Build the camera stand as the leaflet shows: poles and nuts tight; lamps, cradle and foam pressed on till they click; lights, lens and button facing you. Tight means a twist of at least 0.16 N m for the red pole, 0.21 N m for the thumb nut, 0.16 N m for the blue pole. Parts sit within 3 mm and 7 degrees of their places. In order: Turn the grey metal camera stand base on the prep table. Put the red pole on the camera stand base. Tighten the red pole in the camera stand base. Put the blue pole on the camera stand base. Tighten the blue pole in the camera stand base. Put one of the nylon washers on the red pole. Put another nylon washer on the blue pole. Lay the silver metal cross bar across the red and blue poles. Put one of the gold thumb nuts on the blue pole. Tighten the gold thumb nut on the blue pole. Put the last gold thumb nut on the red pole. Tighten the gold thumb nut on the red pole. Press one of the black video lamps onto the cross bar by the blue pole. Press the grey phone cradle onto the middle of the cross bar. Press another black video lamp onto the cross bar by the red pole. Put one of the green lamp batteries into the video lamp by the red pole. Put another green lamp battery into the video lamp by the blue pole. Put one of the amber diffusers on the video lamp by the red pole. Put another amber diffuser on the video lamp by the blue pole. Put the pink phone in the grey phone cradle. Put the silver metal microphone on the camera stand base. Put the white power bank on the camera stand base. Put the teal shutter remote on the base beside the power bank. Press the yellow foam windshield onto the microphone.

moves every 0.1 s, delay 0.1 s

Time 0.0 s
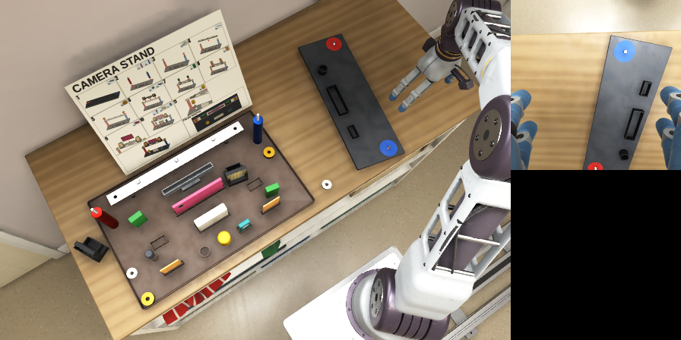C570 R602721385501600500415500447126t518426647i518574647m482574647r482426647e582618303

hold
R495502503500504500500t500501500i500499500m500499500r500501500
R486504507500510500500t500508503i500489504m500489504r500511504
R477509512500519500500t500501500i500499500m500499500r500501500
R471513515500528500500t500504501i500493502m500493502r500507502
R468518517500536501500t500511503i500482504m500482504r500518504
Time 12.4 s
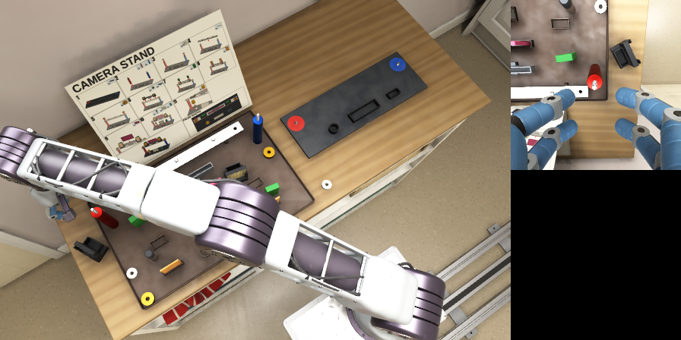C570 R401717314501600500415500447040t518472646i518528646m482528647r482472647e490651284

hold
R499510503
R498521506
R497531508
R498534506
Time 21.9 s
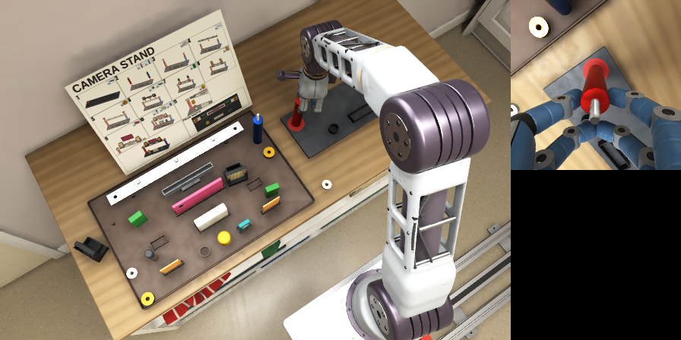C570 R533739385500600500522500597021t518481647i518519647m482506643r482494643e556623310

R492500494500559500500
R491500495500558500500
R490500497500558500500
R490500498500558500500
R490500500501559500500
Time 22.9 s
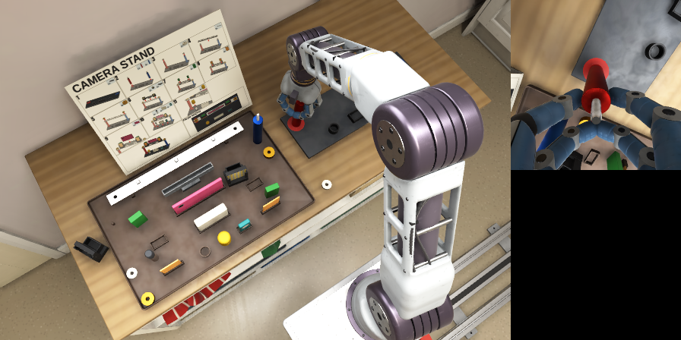C570 R525739382500600500576500435021t518482647i518519647m482506643r482494643e552623310

R498500503500521500500i498480492
Ri498480492
R500500501i498480492
Ri498480492
Rt500511496i499485495m500494497r500506497
R500501501500501500500t500504499i500495499m500498499r500502499
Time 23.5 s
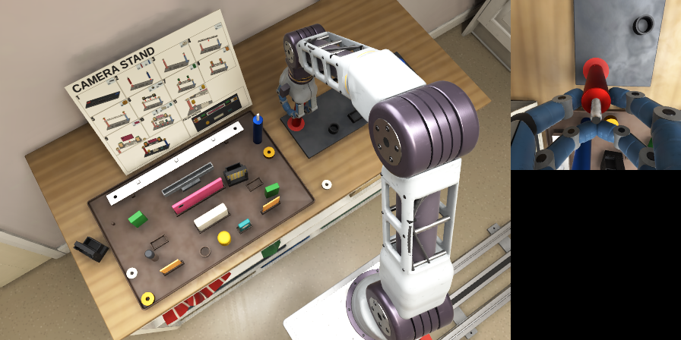C570 R524739383500600500557500418021t518482647i518519647m482506643r482494643e552623310

R500501501500502500500t500499500i500501500m500501500r500499500
R500501501500500500500
R501500500500496500500t500499500m500501500r500499500
R502499499501487500500t500499500i500500499m500501500r500499500
R503497497501476500500t500497500i500502500m500503500r500497500
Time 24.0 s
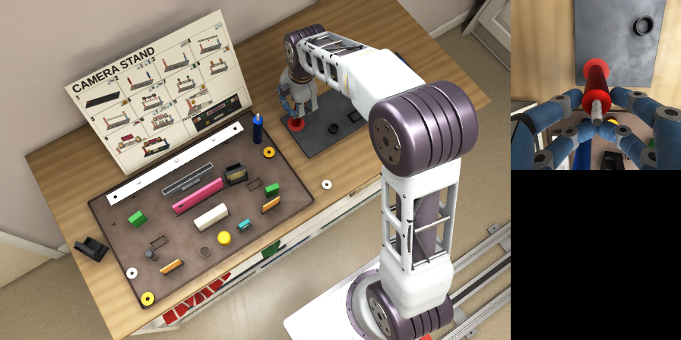C570 R525739383500600500562500421025t518480647i518522647m482508643r482492643e552623310

R504498496500461500500t500493499i500506499m500510501r500490501
R506499496500449500500t500494500i500506500m500514503r500486503
R508500497500444500500t500497500i500503500m500513503r500487503
R509500498500442500500i500499500r500491502
R509500500500442500500t500501500m500505501r500495501
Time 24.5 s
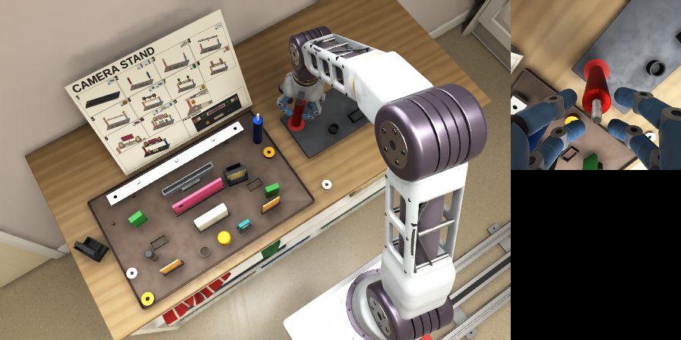C570 R528739381500600500600500495036t518474647i518526647m482522646r482478646e554622308

R509500502500442500500
R508500504500442500500
R507500505500441500500r500499500
R505500506501441500500
R504500508501442500500
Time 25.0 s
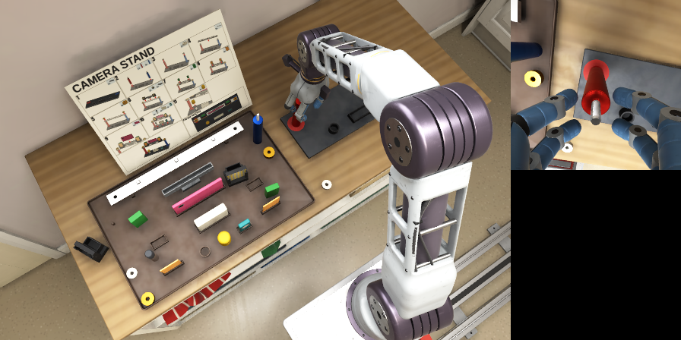C570 R532739383500600500555500584034t518475647i518525647m482525647r482475647e555622309

R503500509500442500500
R502500509500442500500
R499501508500442500500
R497500508500442500500
R495500507500442500500
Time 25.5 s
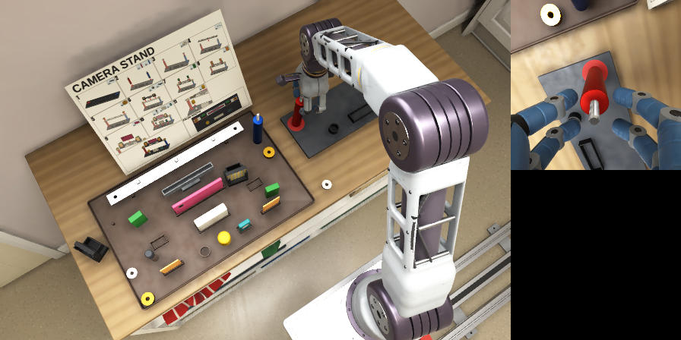C570 R532739388500600500457500590034t518475647i518525647m482525647r482475647e555624312

R494500507501442500500
R493500506501441500500
R492500504500441500500
R491500502500442500500
R491500500501442500500
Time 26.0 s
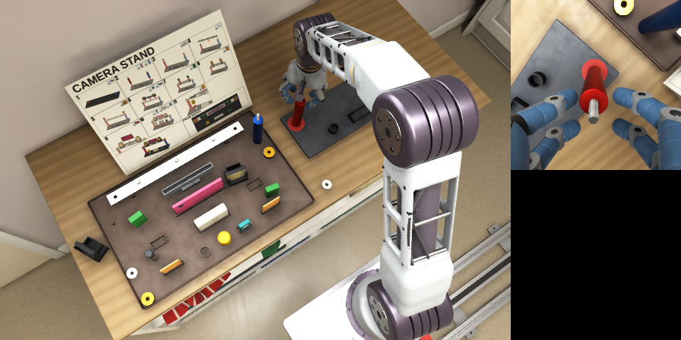C570 R528739390500600500400500509034t518475647i518525647m482525647r482475647e553626314

R492500498501442500500
R492500497500442500500
R493500495500442500500
R494500493500442500500
R496500492501442500500
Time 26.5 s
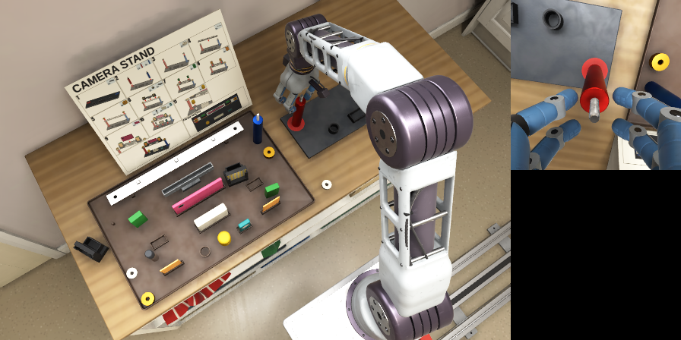C570 R524739388500600500441500419034t518475647i518525647m482525647r482475647e552625313

R497500493501443500500
R498501493500452500500
R499503494500464500500
R500503497500480500500
R500500499500492500500
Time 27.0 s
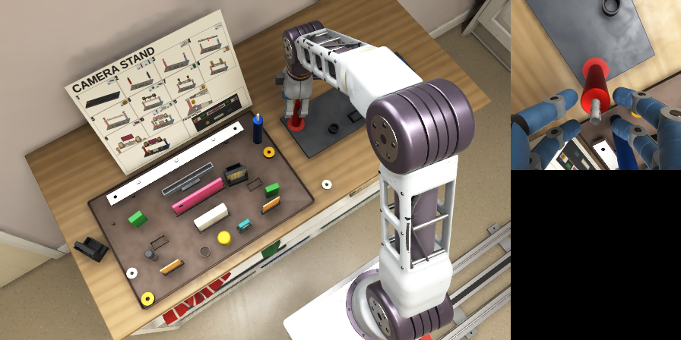C570 R524739385500600500511500401034t518475647i518525647m482525647r482475647e552624312

R500500500
hold
Rt500502500i500498500m500498500r500502500
R500500500500502500500t500506500i500495500m500495500r500505500
R500500499500503500500t500509500i500491500m500491500r500509500
R500500500500504500500t500505500i500495500m500495500r500505500
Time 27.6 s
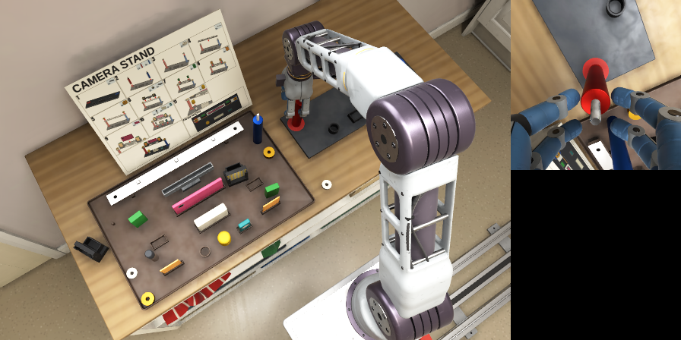C570 R524739385500600500510500401025t518480647i518521647m482521647r482479647e552624312

R500500500500504500500t500501500i500495500m500495500r500505500
R500500501500505500500t500504499i500496499m500497499r500503499
R500500501500508500500t500509497i500489496m500491497r500509497
R500501502500516500500t500514495i500483493m500485494r500515494
R500500504500526500500t500515494i500481492m500485493r500515493
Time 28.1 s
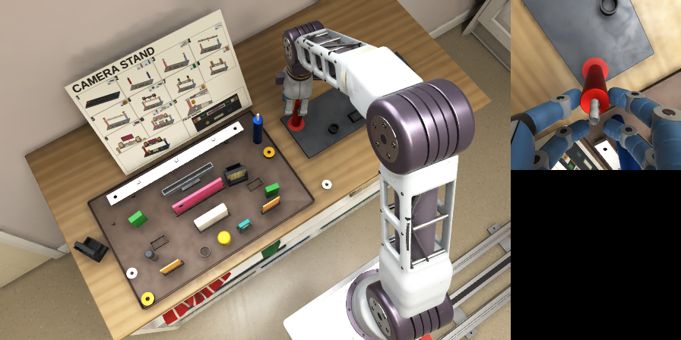C570 R523739386500600500496500400022t518481647i518518647m482510644r482490644e551625312

R502500506500541500500m500490495r500510495
R503500507499553500500m500494497r500506497
R505500507499560500500
R507500506499562500500
R508500504500562500500
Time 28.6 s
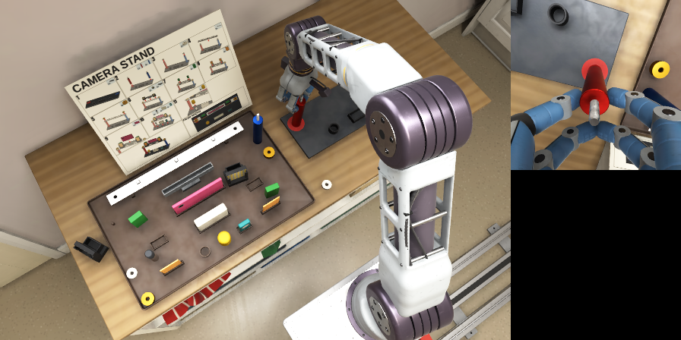C570 R525739389500600500419500441021t518481647i518518646m482506642r482494642e552626314

R509500502500562500500
R509500500500562500500
R509500498499562500500
R508500496499562500500
R508500494499562501500
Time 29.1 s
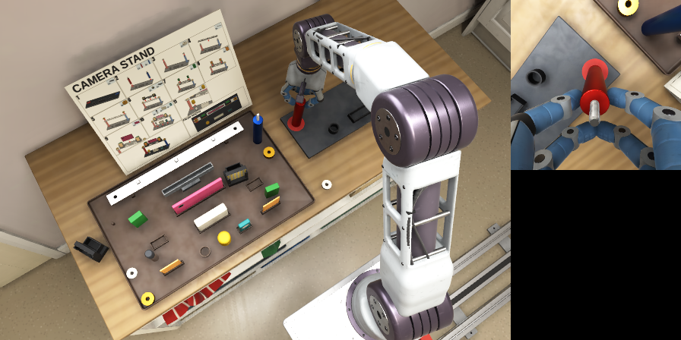C570 R530739390501600500411501545021t517481647i518518646m482506642r482494642e554625314

R506500492500562501500
R504500491500562500500
R502500490499561500500
R500500489499561500500
R498500490500562500500
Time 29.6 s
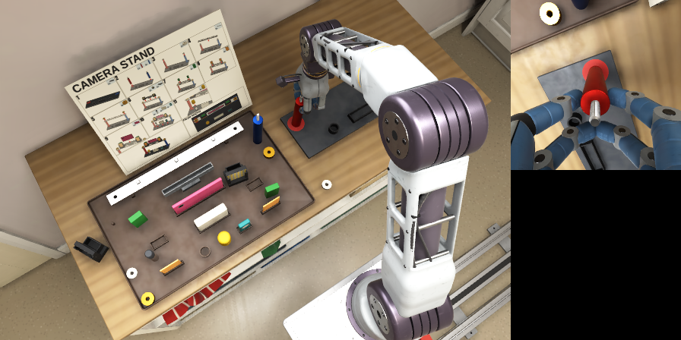C570 R533740386500600500499500600021t517482646i518519646m482506642r482494642e556623311

R496499490500562500500
R494500491500562500500
R492500493500562500500
R491500494500561501500
R490500496500561501500t501513495i499480493
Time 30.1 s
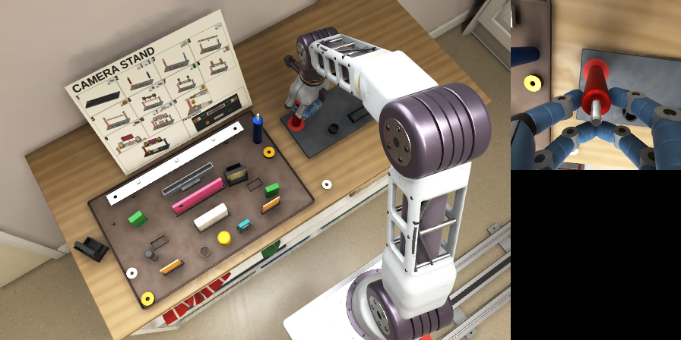C570 R530740381500600500588500547021t517482646i518519646m482506642r482494642e555622309

R490499498500562500500i499480493
R489500500500562500500i499480493
R490500502500561500500i499480493
R491500504500560501500i499480493
R493500505500551501500i499480492
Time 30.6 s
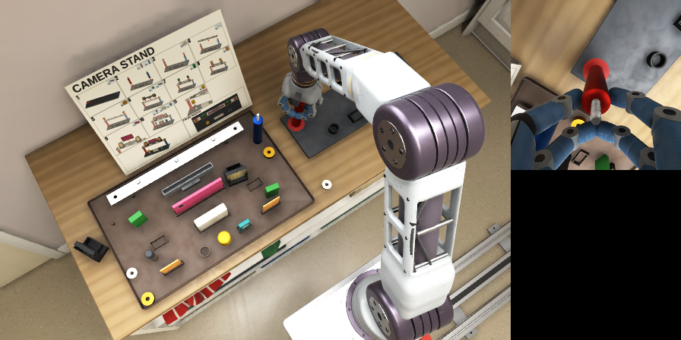C570 R525740382500600500583500444021t518482646i518519647m482506642r482494642e553623309

R495500504500539500500i499480492
R498500502500522500500i499480492
Ri499481493
Ri499480492
R500500500i499481493
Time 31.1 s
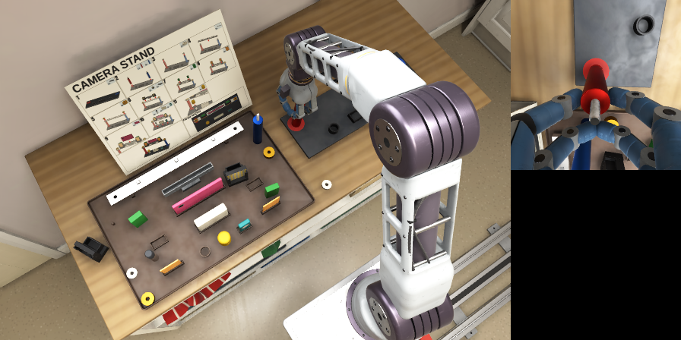C570 R524740383500600500557500418021t518482647i518519646m482506642r482494642e552623310

Rt500510497i499485495m500496499r500504499
R500500500500501500500t500503499i500495499m500499500r500501500
R500500500500502500500t500499500i500501500m500501500r500499500
R500500500500501500500
R500500500500497500500i500501500
R501499499500487500500t500499500i500501500m500501500r500499500
R502497497500476500500t500497500i500503500m500503500r500497500
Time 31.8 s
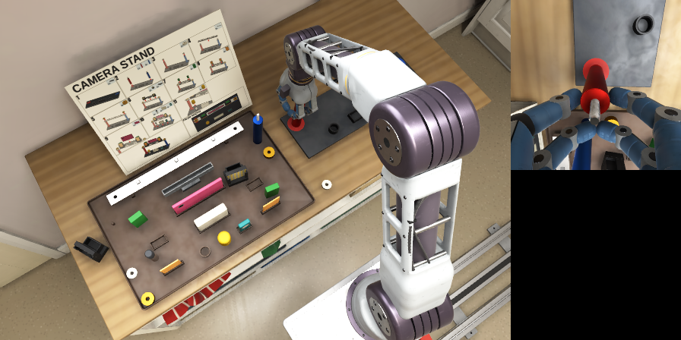C570 R524740383500600500559500419025t518480647i518521647m482507643r482492642e552623310

R505497496500462500500t500494500i500506500m500511502r500489502
R507499496500450500500t500496500m500513503r500487503
R508501497500443500500i500503500m500512503r500488503
R508500498500442500500i500499500m500508502r500492502
R509500500500442500500m500505501r500495501
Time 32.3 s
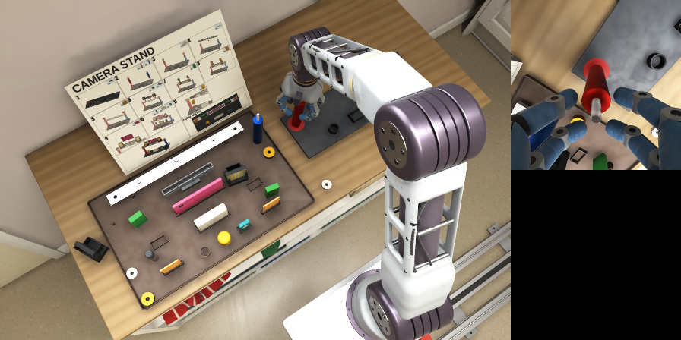C570 R527739381500600500599500485036t518475647i518526647m482521645r482479645e554622308

R509500502501442500500i500499500r500497501
R508500504501442500500m500502501
R507499505500442500500
R506500506500441500500r500499500
R505500507500441500500
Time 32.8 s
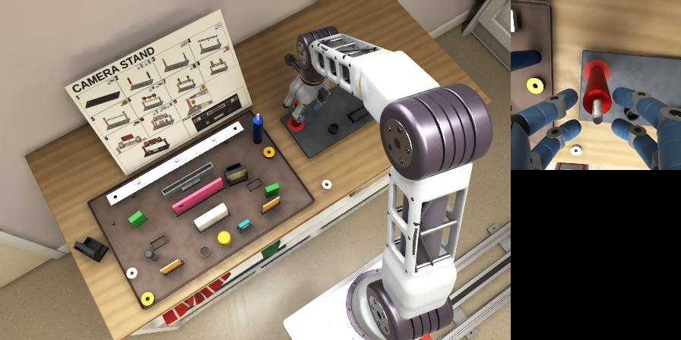C570 R531739383500600500564500577034t518475647i518525647m482525647r482476647e555622309

R503500509501442500500
R501500509501442500500
R499500509501442500500
R497500509500442500500
R495500508500442499500
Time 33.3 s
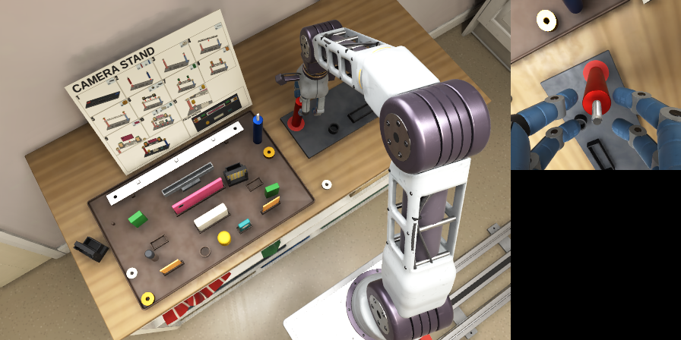C570 R532739387500600500466500594034t518475647i518525647m482525647r482475646e555624312

R494500506500441500500
R493500505501441500500
R493501504501442500500
R491500502500442500500
R491500500500442500500
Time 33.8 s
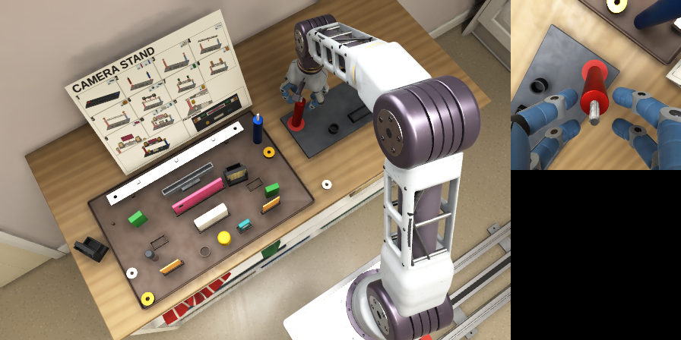C570 R529739390500600500402500519034t518475647i518525647m482525647r482475646e553626314

R491500498501442500500
R492500497501442500500
R493500496500442500500
R494500494500442500500
R495500492500442500500
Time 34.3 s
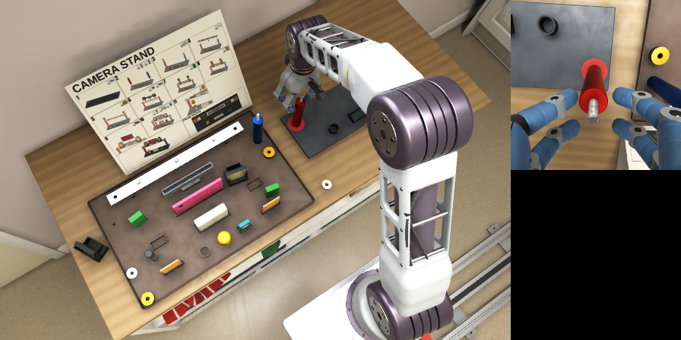C570 R525739388500600500433500426034t518475647i518525647m482525647r482475646e552625313

R497500492501443500500
R499501493501452500500
R500503494500464500500
R499502497500480500500
R500501499500492500500
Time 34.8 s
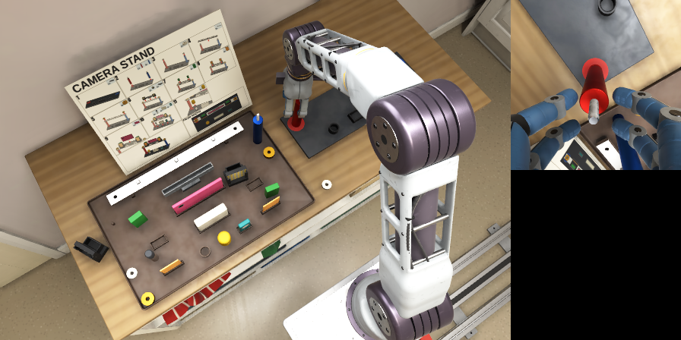C570 R524740385500600500509500400034t518475647i518525647m482525647r482475646e552624312

hold
hold
R500500500500502500500t500503500i500498500m500498500r500501500
R500500501500503500500t500506500i500494500m500494500r500505500
R500500501500504500500t500506500i500491500m500491500r500508500
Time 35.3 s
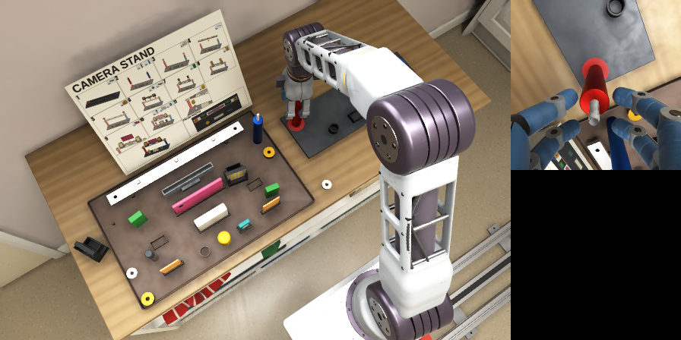C570 R524740385500600500511500401032t518476647i518524647m482524647r482475646e552624312

R500500501500504500500t500506500i500495500m500494500r500510500
R500500500500505500500t500501500m500494500r500505500
R500500501500508500500t500501499i500500499r500505500
R500500502500516500500t500507497i500491497m500493497r500505498
R500500504500526500500t500512495i500484494m500487494r500511495
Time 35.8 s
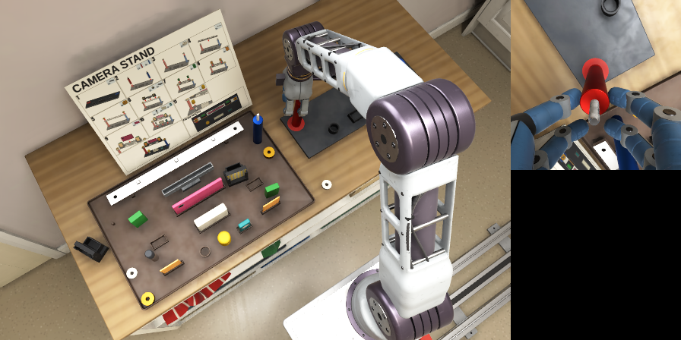C570 R524740385500600500500500400024t518479647i518520647m482515647r482485647e551625312

R502500506499541500500t500516494i500479492m500484492r500515493
R503500508499553500500i500481493m500488495
R505500507499560500500m500493497r500507497
R507500506500562500500
R508500504500562500500
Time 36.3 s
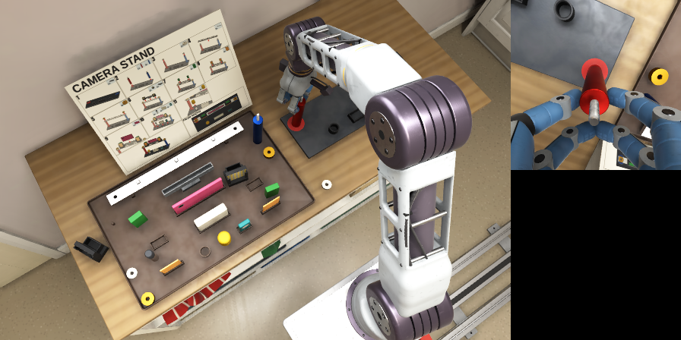C570 R525740389500600500426500433021t518481647i518518646m482505642r482493643e552626314

R509500503500562500500
R509500500499562500500
R509500498499562500500
R509500496499562500500
R508500494500562500500
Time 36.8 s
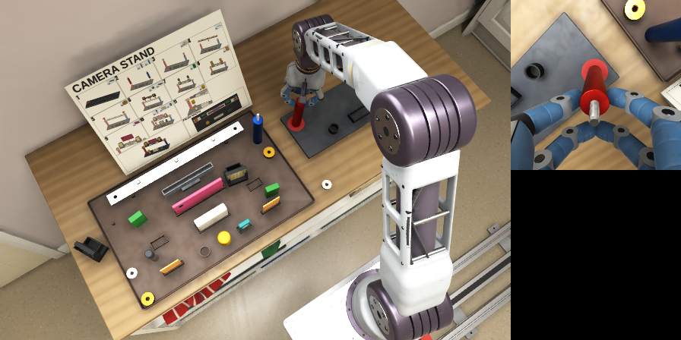C570 R530740390500600500406500535021t517481647i518518646m482505642r482493643e554626314

R506500492500561500500
R504500491500561500500
R502500490499562500500
R501500490499562501500
R498500490500562501500
